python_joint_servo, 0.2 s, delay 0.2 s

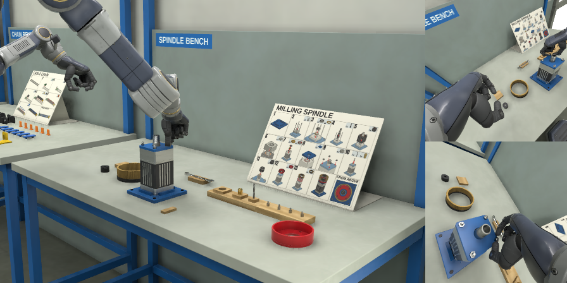R joints 28 42 -79 72 36 -47 8, 542 -31 1009, -1 0 -100, 81 59 -1, 6, tips 17 32 106, 19 63 107, 7 43 69, -10 40 60, -22 40 55. L joints 76 38 -52 88 66 -86 -21, 462 352 1152, -8 -33 -94, -97 25 -1, 8, tips 18 -30 106, 18 -64 108, 6 -43 74, -10 -40 66, -21 -39 59. Torso joints 842. Base. Camera -478 -1222 1382, 70 68 -22, 70 -71 1
right.servo_j([0.493, 0.727, -1.384, 1.260, 0.631, -0.825, 0.144])
right.gripper.move(0.006)
right.move_thumb(0.017, 0.032, 0.106)
right.move_index(0.019, 0.063, 0.107)
right.move_middle(0.007, 0.043, 0.069)
right.move_ring(-0.010, 0.040, 0.060)
right.move_little(-0.022, 0.040, 0.055)
left.servo_j([1.330, 0.667, -0.912, 1.544, 1.144, -1.499, -0.372])
left.gripper.move(0.008)
left.move_thumb(0.018, -0.030, 0.106)
left.move_index(0.018, -0.064, 0.108)
left.move_middle(0.006, -0.043, 0.074)
left.move_ring(-0.010, -0.040, 0.066)
left.move_little(-0.021, -0.039, 0.059)
torso.move(0.842)
base.move(0.000, 0.000, 0.000)

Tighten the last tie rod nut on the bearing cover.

right.servo_j([0.407, 0.887, -1.360, 0.988, 1.385, -0.895, -0.892])
right.move_thumb(0.018, 0.032, 0.106)
right.move_middle(0.007, 0.043, 0.073)
right.move_ring(-0.010, 0.040, 0.065)
right.move_little(-0.022, 0.040, 0.058)
left.servo_j([1.331, 0.666, -0.912, 1.545, 1.144, -1.500, -0.372])
left.gripper.move(0.009)
left.move_thumb(0.018, -0.031, 0.107)
left.move_index(0.017, -0.064, 0.108)
left.move_middle(0.006, -0.044, 0.074)
left.move_ring(-0.010, -0.040, 0.065)
